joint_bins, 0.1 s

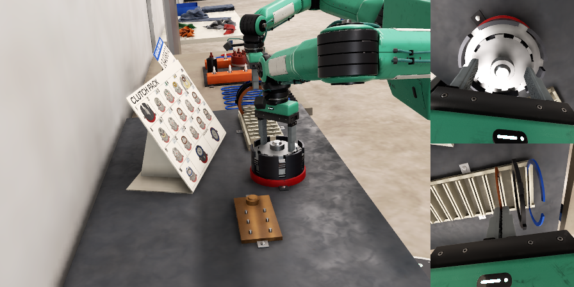R joints 115 67 -119 115 -84 81 -134, 506 -364 1001, 0 0 -100, -1 -100 0, 2. L joints 101 26 -108 110 -85 75 -53, 505 59 954, -1 1 -100, 70 -71 -1, 80. Torso joints 643. Camera 699 1196 1450, -2 -92 -39, -100 5 -7

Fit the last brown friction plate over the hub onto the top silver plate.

130 129 129 128 130 131 128 0 131 129 131 129 132 131 128 186 128
